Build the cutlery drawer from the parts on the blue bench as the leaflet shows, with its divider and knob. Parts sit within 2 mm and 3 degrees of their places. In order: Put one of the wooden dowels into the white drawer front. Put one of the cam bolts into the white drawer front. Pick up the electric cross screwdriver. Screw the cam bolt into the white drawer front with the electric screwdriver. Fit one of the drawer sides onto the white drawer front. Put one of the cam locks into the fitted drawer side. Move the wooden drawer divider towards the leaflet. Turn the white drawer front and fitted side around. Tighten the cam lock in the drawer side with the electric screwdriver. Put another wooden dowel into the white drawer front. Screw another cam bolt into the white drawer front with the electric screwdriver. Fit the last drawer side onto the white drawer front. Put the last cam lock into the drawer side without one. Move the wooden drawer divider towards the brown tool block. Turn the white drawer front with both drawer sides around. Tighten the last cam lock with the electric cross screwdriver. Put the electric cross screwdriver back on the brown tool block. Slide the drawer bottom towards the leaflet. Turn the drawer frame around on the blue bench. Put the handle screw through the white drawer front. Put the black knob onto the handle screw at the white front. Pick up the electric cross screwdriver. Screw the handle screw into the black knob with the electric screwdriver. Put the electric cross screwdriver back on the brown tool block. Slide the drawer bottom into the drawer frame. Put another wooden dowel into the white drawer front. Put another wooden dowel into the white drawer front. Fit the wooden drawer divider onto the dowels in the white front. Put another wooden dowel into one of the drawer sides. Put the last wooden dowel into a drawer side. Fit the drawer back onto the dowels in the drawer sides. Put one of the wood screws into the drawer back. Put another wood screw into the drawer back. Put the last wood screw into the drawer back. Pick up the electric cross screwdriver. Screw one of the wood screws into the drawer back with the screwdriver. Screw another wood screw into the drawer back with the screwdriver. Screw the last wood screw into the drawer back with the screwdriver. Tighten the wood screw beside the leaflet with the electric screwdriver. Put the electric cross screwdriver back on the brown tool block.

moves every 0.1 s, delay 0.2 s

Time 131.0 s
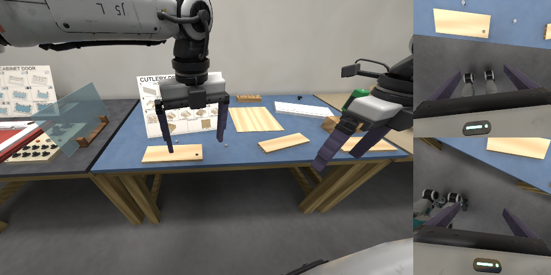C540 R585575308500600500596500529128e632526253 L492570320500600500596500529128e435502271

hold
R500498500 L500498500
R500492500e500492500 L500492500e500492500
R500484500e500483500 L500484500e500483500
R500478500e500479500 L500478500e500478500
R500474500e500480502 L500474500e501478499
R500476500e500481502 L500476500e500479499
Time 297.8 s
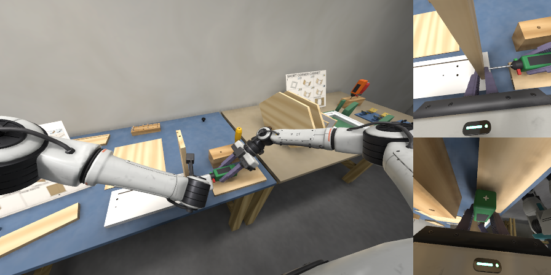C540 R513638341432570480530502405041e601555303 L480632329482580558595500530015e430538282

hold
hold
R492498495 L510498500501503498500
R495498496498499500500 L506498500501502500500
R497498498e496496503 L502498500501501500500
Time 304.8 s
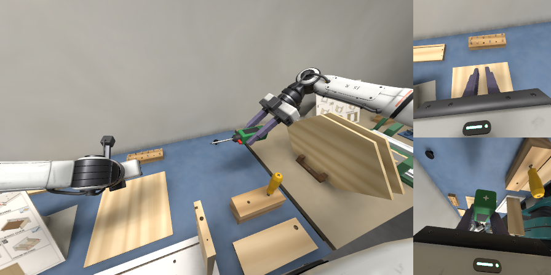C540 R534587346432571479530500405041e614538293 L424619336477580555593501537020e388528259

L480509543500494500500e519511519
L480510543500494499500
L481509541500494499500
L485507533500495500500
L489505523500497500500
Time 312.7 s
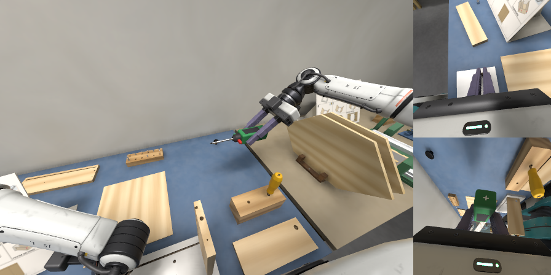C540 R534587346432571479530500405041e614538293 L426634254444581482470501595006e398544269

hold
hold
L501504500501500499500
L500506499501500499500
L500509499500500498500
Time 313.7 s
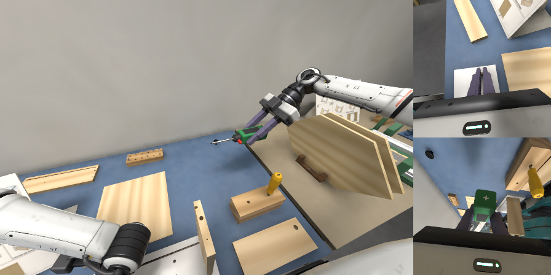C540 R534587346432570479530500405041e614538293 L426638254445582482470500595007e398547269

hold
L500504499500500499500
L500501500500500501518
L500500500
hold
hold
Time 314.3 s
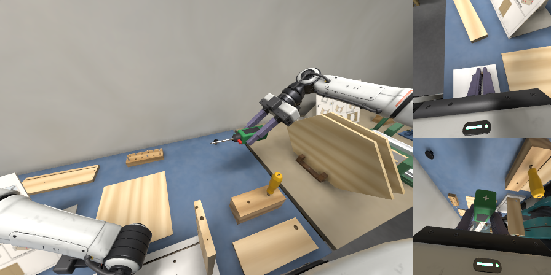C540 R534586346432571479530500405041e614538293 L426639254444581482470500595006e399547269

hold
hold
L500498500500501500496
L499489502
L498480508500502499500
L494483524500508498500
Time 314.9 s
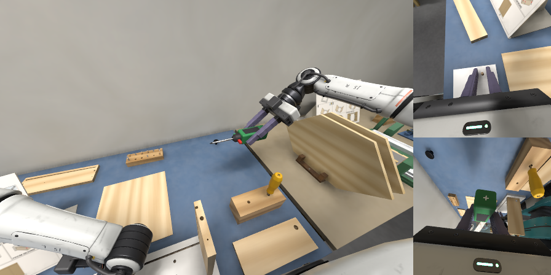C540 R534586346432571479530500405041e614538293 L426638254444581483470500596024e398546269

L490491540500514497500
L488495549499516496500
L487496552499517496500e495483494
L488496553500518497500
L488496553501519497500
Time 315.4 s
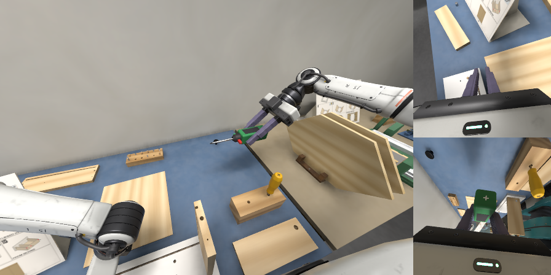C540 R534586346432571479530500405041e614538293 L422631273446584493491502600020e394536266

L487496553501519497500
L487496553501519498500
L488495553502519499500
L488495553502519499500
L488496553501519499500
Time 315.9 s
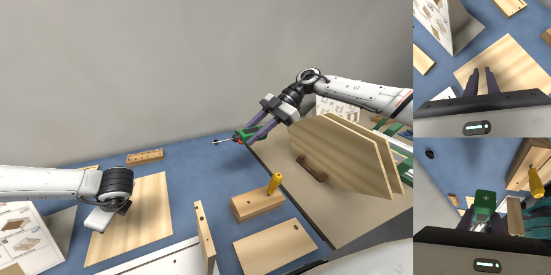C540 R534587346432571479530500405041e614538293 L415629302451587512526501597020e392532263

L488495553502519500500e502497501
L489495553502519501500e504498503
L489495553503519502500e504502504
L489495553503519502500e504503504
L489495553503518502500
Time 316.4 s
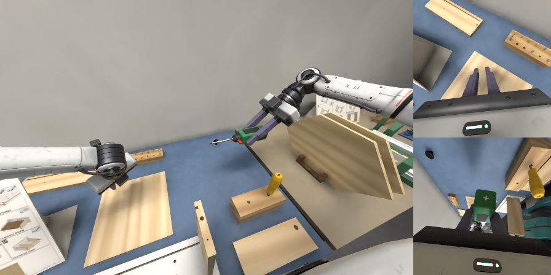C540 R534587346432571479530500405041e614538293 L409626332458586530558500582020e393531264

L489495552503518503500
L490496550503518503500
L492496542503515502500
L494497530502511502500
L498499516502506501500
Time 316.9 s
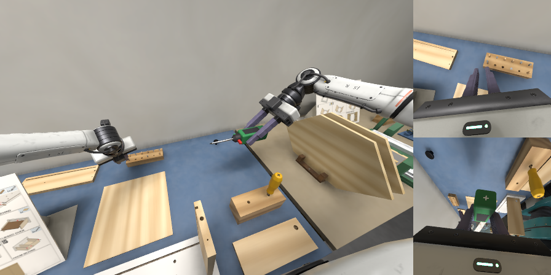C540 R534587346432571479530500405041e614538293 L403624360467582546581500558020e397535268

hold
hold
L500500500
hold
hold
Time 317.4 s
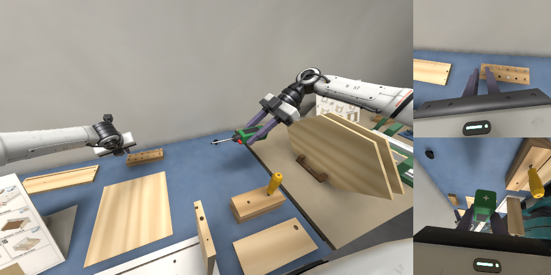C540 R534587346432571479530500405041e614538293 L401623366469581550585500552020e398537269

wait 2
L500509502
L499517504
L498517504
L498512502
L499510501
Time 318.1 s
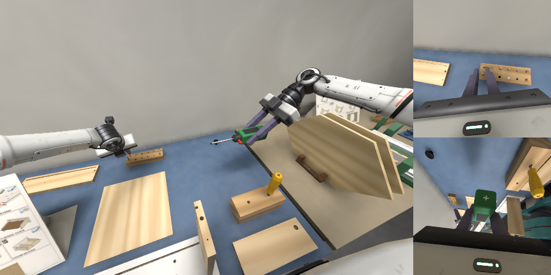C540 R534587346432571479530500405041e614538293 L401628367470581550585500552020e399541270

L500509500
L500505500
hold
hold
L500500500500500500480
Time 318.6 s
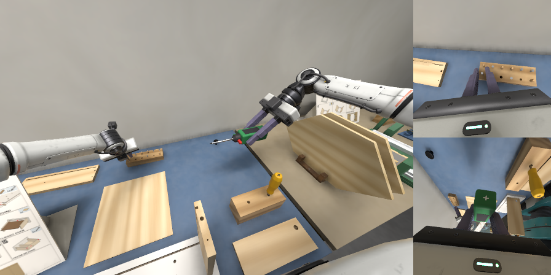C540 R534587346432571479530500405041e614538293 L401632368469581550585500552020e400543271

hold
hold
hold
hold
hold
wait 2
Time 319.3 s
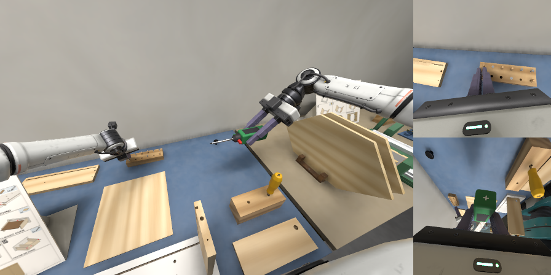C540 R534587346432571479530500405041e614538293 L401632368469581550585500552005e400543271

hold
L500493500
L500486500
L500484500
L500486497500499500500
L502492486499495498500
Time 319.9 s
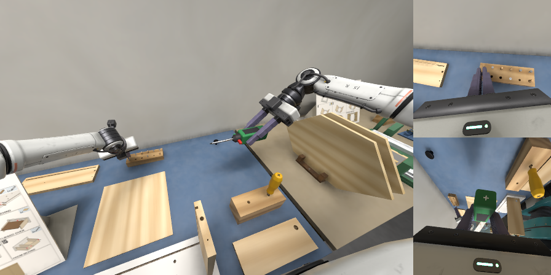C540 R534587346432571479530500405041e614538293 L401628368469581550585500552005e399540270

L505497474498490497500
L508500464497486496500
L509501457497483496500e493487493
L510501455497482496500e494486493
L509501454496482496500
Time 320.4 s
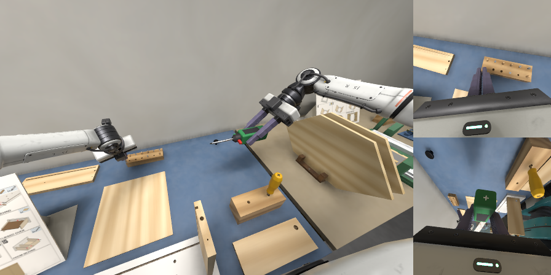C540 R534587346432570479530500405041e614538293 L404625355466584543576498565005e395534266

L510501454496482496500
L510501454497482497500
L510501454497482498500
L510501454497482498500
L510501454497481498500
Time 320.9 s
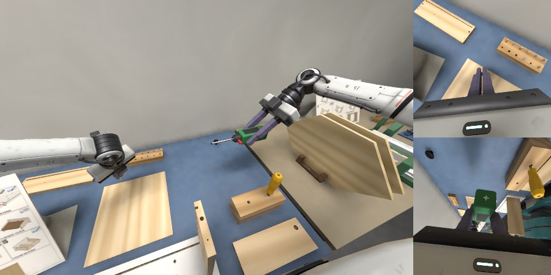C540 R534587346432570479530500405041e614538293 L409626330460588526550497587005e392530263

L510500454497481499500
L510500454497482500500e500497499
L510500455498482500500e500497499
L511500454498481501500
L511500454498481501500
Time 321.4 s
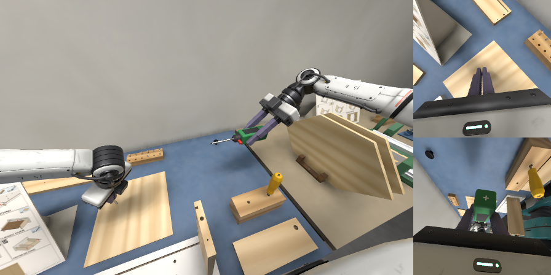C540 R534587346432571479530500405041e614538293 L414626305456589508518500598005e390529261

L511500454498482502500
L510500454498482502500
L510500455498482503500
L510500455498482504500e503503504
L511499455498482504500e505503505
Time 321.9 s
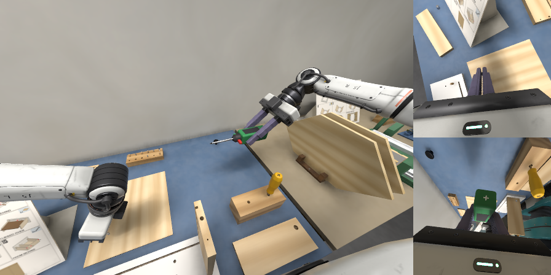C540 R534587346432570479530500405041e614538293 L420626280453588490483502599005e390531261

L511499455498482504500e503504504
L511499455498482505500
L510500456498483505500
L509499463499486504500
L507499471499489504500
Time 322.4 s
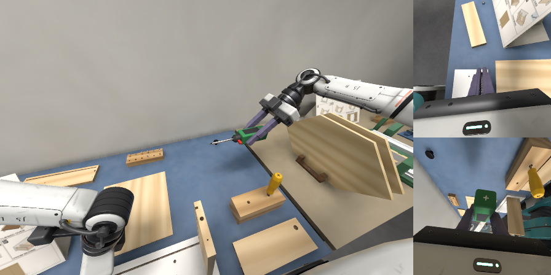C540 R534587346432571479530500405041e614538293 L425625255452583472451501587005e392534264

L504500484499493502500
L501500495
hold
L500500500
hold
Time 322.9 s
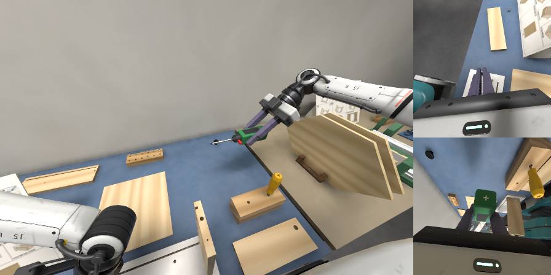C540 R534587346432571479530500405041e614538293 L427625245453581464439500580005e392536264

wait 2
L503509501
L505518503
L505518503
L503514502
L501510501
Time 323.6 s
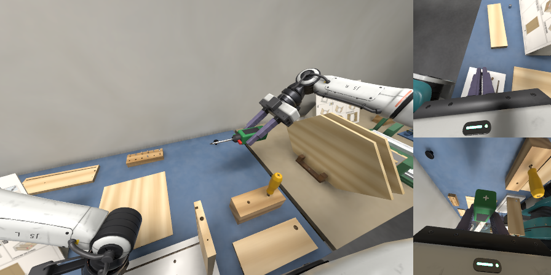C540 R534587346432571479530500405041e614538293 L429631246453581464439500580005e395540267

L500508501
hold
L501503500501500499500
hold
hold
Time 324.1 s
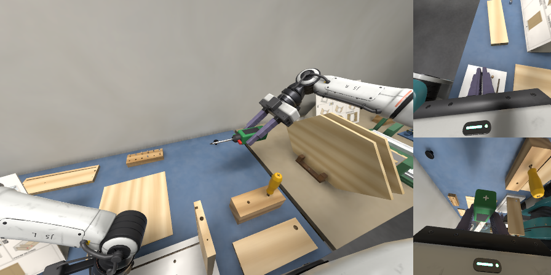C540 R534587346432570479530500405041e614538293 L429634246452580464440500580005e396542268

L501503501500500499519
hold
hold
hold
L500500499
hold
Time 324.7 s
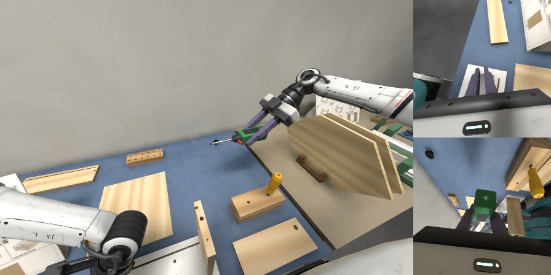C540 R534587346432571479530500405041e614538293 L430634246453581464440500580024e396543268

R499499498499501500500 L500498500
R492497491495503498500 L499489500
R483495484491506496500 L496480500
R477493478489508494500 L486476503
R475493475487509493500 L475476507
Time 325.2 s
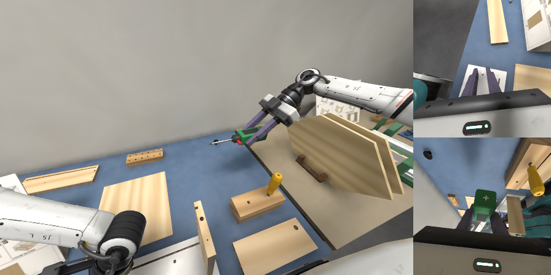C540 R532586343433571478526494404041e614538293 L429631246453581465440500580024e394539266

R474493474486510493500 L466476510
R474492474486510494500 L461475511500500500500e472476464
R475492474487510494500 L459475511e475478462
R475492474487510493500 L459475512
R474492475487510492500e489488508 L458475512
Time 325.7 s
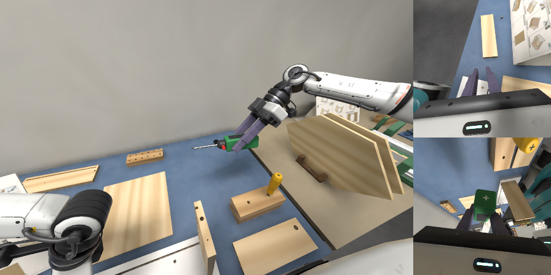C540 R518583330438573472506468405041e612534295 L413617251454582465440500580024e380527249

R474492475487509492500e487486509 L458475512
R475492474487510492500 L458475512
R475493474487510492500 L459475512
R475493475487510492500 L459475511
R474492475488510492500 L459475512
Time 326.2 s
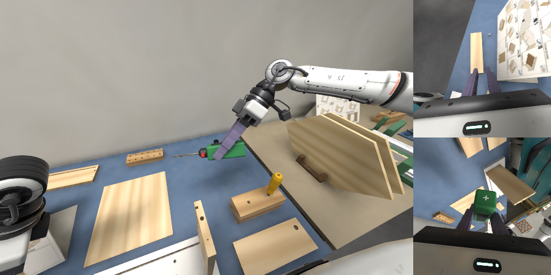C540 R503579316443574465482447417041e605528300 L390603258454582465439501580024e371523230

R474492475488510492500 L459476512
R475493474488510491500 L461477511e499494488
R475494475489510491500 L469481509
R475495475489511491500e476483507 L478486507
R475498475489511490500e474482506 L488493504
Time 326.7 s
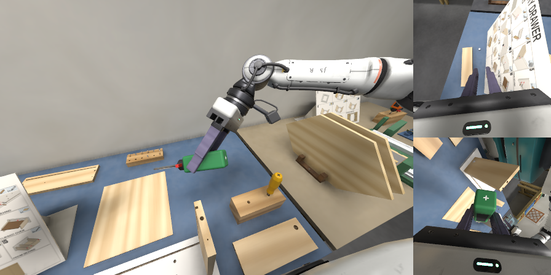C540 R489576302448574458458435437041e594521305 L368590264454582464439501580024e369521220

R475500475489510490500
R475503475489510490500
R475505476489510490500
R475507476490510490500 L500500500
R475508476490511490500
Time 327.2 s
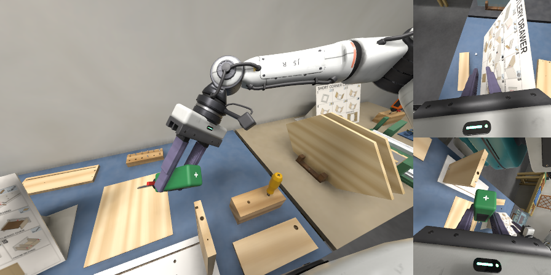C540 R475576288454575452435435461041e577514309 L364588266454581465440500580024e369520220

R475508475490511490500
R476508475490510489500
R476508475491510489500
R475508475491510489500
R475508475491510488500e462494495
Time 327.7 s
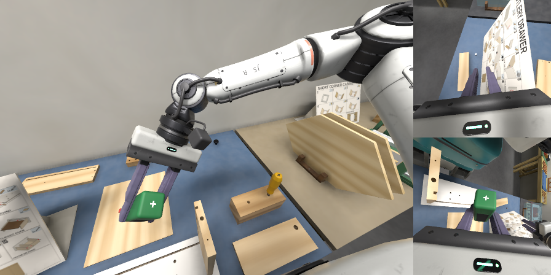C540 R461581274459574446417445488041e558510311 L364588266453581465440500580024e369520220

R475508476491510488500e462495493
R475508476492510489500
R476508475492510488500
R476508475492510488500
R475508476492510488500
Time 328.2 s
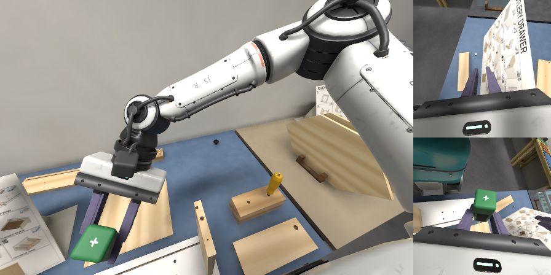C540 R447586261465573441407466513041e537509307 L364588266453581465440500580024e369520220

R475509476492510488500
R476508476492510488500
R479507478493509489500
R483505483495507491500
R490503490497504495500
